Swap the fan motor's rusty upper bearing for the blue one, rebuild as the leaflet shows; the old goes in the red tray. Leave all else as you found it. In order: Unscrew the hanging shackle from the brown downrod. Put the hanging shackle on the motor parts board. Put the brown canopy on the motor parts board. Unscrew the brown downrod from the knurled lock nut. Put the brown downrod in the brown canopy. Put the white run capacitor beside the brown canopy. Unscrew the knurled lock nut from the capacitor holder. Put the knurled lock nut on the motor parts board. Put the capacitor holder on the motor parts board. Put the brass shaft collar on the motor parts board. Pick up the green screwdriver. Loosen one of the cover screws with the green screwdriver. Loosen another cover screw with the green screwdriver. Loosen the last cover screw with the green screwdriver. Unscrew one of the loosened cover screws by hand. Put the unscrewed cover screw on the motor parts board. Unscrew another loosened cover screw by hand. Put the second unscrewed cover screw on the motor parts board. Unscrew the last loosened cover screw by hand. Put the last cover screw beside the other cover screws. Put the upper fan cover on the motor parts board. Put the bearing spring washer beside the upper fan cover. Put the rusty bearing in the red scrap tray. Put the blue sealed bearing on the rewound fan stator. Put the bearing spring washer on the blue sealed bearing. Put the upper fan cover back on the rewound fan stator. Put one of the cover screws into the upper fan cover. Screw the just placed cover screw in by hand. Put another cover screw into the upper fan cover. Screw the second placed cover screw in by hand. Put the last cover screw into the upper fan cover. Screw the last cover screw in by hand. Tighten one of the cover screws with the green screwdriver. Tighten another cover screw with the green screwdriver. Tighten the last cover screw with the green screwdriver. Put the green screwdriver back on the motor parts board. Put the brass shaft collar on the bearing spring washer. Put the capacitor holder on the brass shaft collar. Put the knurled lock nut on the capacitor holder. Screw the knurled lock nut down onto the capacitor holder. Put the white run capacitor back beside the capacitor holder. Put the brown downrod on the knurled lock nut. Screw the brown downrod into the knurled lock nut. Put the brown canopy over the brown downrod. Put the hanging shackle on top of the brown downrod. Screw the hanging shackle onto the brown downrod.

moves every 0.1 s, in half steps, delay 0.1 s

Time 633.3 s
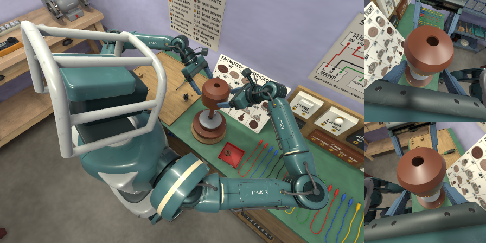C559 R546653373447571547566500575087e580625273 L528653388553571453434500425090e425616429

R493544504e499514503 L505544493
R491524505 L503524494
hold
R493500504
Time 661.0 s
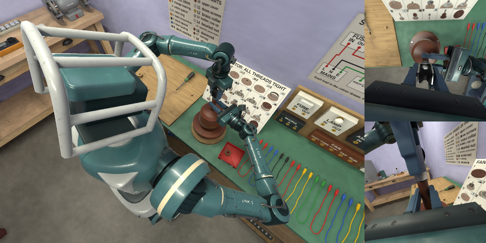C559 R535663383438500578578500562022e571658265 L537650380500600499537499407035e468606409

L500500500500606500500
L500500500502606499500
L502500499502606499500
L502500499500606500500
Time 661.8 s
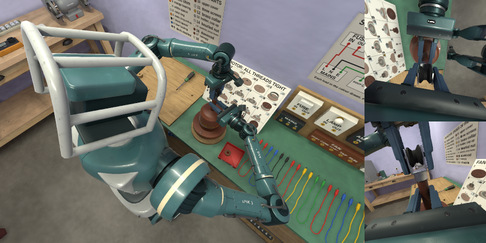C559 R535663383438499578578500562022e571658265 L537650380499600500407499463035e469610409

L500500500499606498500
L500500500499606498500
L502500499500606500500
L502500499500606500500
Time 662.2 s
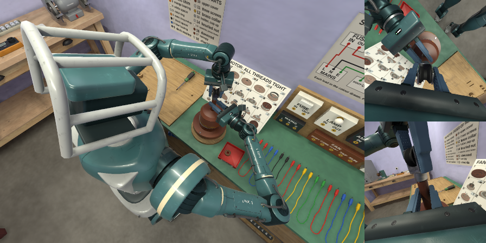C559 R535663383438499578578500562022e571658265 L537650380499600500413499549035e470611409

L502500499500580500516
L500500500499540498500
hold
hold
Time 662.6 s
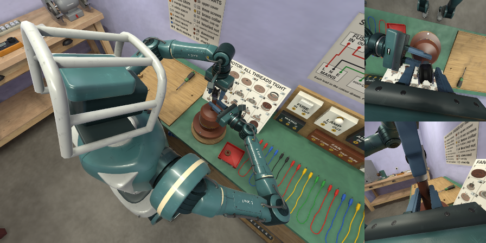C559 R535663383438500578578500562022e571658265 L537650380500600500429500571051e470612410

L500500500500476500500
L500500500500436500500
L500500500500404500500
L500500500500396500500
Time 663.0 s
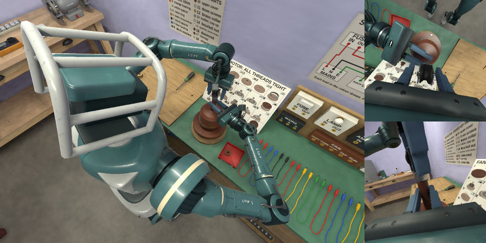C559 R535663383438500578578500562022e571658265 L537650380500600500407500536051e469611410

L500500500500394500500
L500500500500394500500
L500500500500396500500
L500500500500396500500
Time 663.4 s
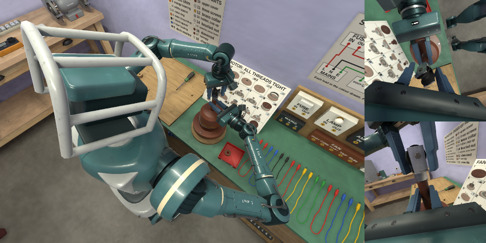C559 R535663383438500578578500562022e571658265 L537650380500600500408500460051e469610410

L501500502500394500500
L501500502500394500500
L500500500500394500500
L500500500500394500500
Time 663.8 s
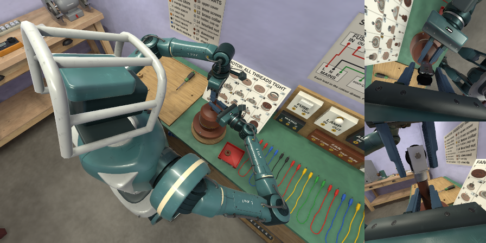C559 R535663383438500578578500562022e571658265 L537650380500600500473500404051e469609409

L500500500500394500500
L500500500500396500500
L500500500500394500500
L500500500500394500500
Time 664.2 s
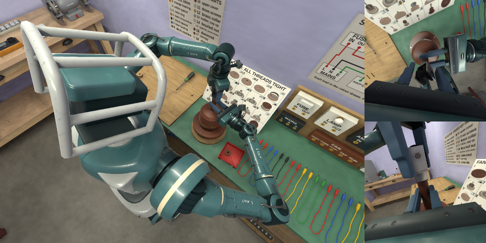C559 R535663383438500578578500562022e571658265 L537650380500600500549500413051e469607409

L500500500500394500500
L500500500500394500500
L500500500500394500500
L500500500500394500500e496482497
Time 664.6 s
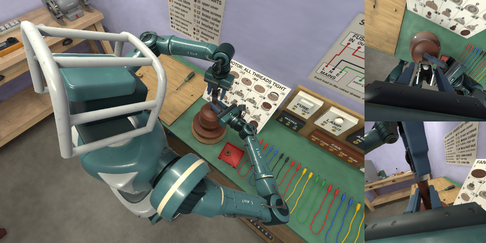C559 R535663383438500578578500562022e571658265 L537650380500600500593500464051e468605409

L500500500500394500500
L500498500500394500500
L500500500500396500500
L500500500500396500500
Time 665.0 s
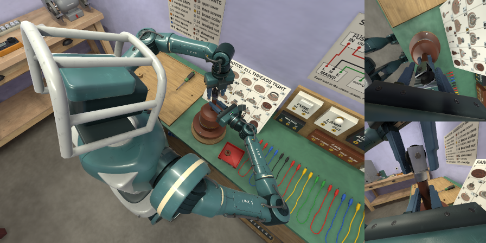C559 R535663383438500578578500562022e571658265 L537650380500600500592500540051e467602409

L500500500500418500500
L500500500500458500500
hold
hold
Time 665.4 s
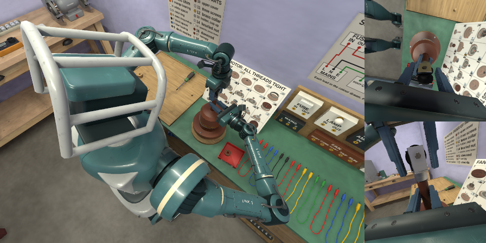C559 R535663383438500578578500562022e571658265 L537650380500600500570500571051e467600408

L500500500500502500473
hold
hold
hold
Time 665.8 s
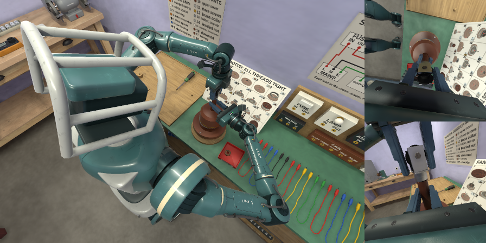C559 R535663383438500578578500562022e571658265 L537650380500600500571500571037e467600408

hold
hold
L500500500500506500500
L500500500500546500500
L500500500500588500500
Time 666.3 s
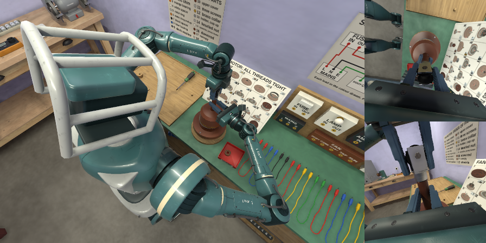C559 R535663383438500578578500562022e571658265 L537650380500600500575500567037e467601408

L500500500500608500500
L500500500500612500500
L500500500501614502500
L500500500501614502500
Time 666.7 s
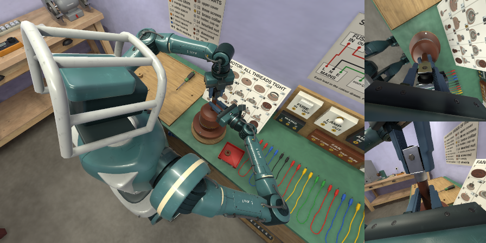C559 R535663383438500578578500562022e571658265 L537650380500600500600500494037e468604409

L500500500500614500500
L500500500500612500500
L500500500501612502500
L500500500501612502500
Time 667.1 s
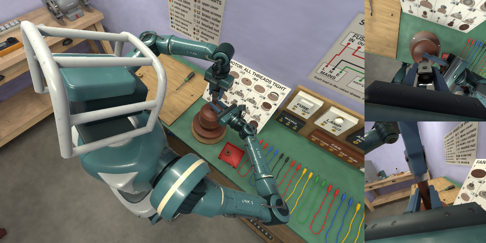C559 R535663383438499579579500562022e571658265 L537650380500600499563499422037e468606409

L500500500502614499500
L500500500502614499500
L501500502502614499500
L501500502502614499500
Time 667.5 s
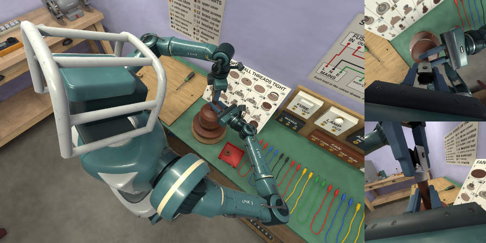C559 R535663383438499578578500562022e571658265 L537650380500600499484499401037e469608410

L501500502502614499500
L500500500502614499500
L502500499500612500500
L502500499499612498500
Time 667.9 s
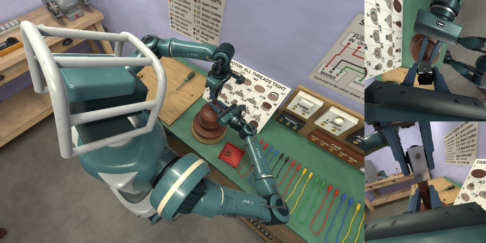C559 R535663383438500578578500562022e571658265 L536650380499600500416499446037e469610409

L502500499499612498500
L500500500499612498500
L502500499499612498500
L502500499499610498500
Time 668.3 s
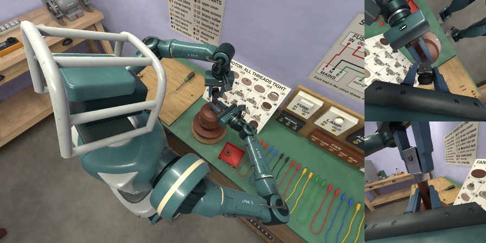C559 R535663383438500578578500562022e571658265 L537651380499600500404499527037e469611410

L502500499500594500500
L500500500500576500500
L499500498499566498500
L500500500499566498500
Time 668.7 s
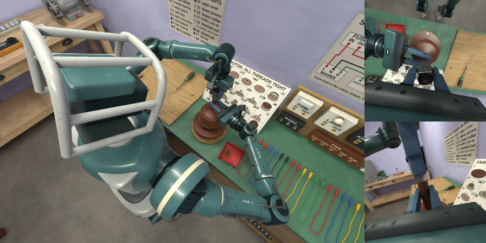C559 R535663383438499579579500562022e571658265 L537651380500600500439500580037e470612410

L500500500498564501500
L502500499498562501500
L499500498500542500500
L499500498500516500500
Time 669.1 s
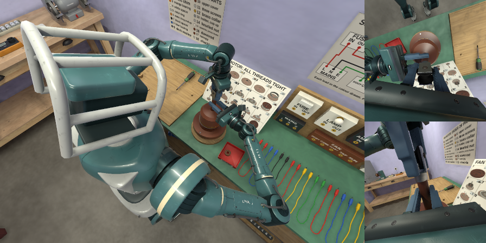C559 R535663383439500579579500561023e571658265 L537651380500600500479500598037e470613409

hold
hold
R500500500500498500522 L500500500500502500515
hold
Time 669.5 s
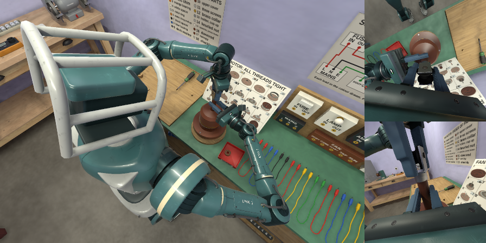C559 R535663383438500579579500562026e571658265 L537651380500600500482500598042e470613409

hold
R500500500
hold
hold
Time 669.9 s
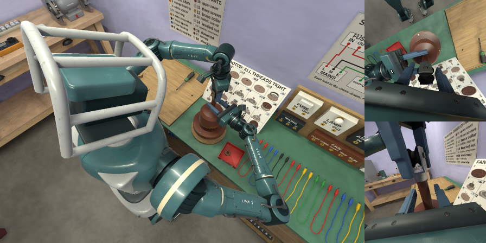C559 R535663383438500578578500562044e571658265 L537651380500600500482500598052e470613410

R507500492 L500492500
R517500477 L500478500e496472497
R534500457 L496456500e493452495
R551500434 L492434502e490448494
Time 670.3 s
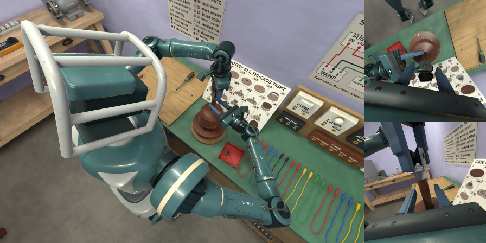C559 R540663376438500578578500562044e571656260 L536644380500600500482500598052e469607409

R563500422 L476432510e477448503
R567500417 L454444520e457456521
R556500427 L432460529e436462534
R540500447 L422466532498500501500e426464535
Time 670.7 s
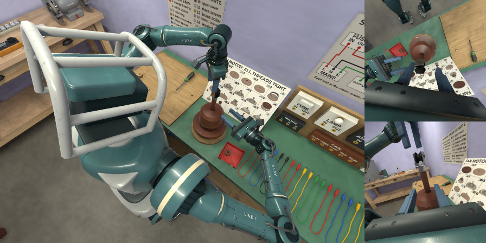C559 R552663361438500579579500562044e570650246 L527633384500600500482500598052e460597413

R523500470 L420470533e425474533
R511500487 L420470533
L432476529
L450482522e448480512
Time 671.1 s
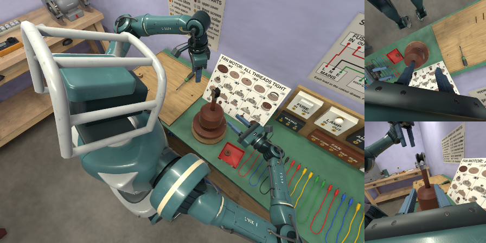C559 R555663357438500578578500562044e569648243 L510627391500600500482500598052e445594419

L473490512e467476502
L488494504
hold
hold
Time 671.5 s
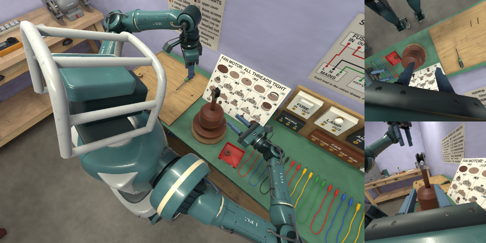C559 R555663357438500578578500562044e569648244 L507626392500600500482500598052e440591420

hold
hold
hold
hold
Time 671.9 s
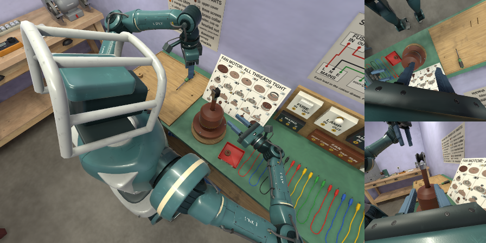C559 R555663357438500578578500562044e569648244 L507626392500600500482500598052e440591420

hold
hold
hold
hold
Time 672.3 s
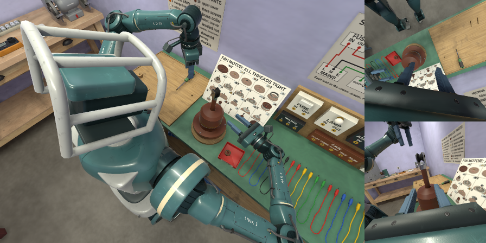C559 R555663357438500578578500562044e569648244 L507626392500600500482500598052e440591420

done
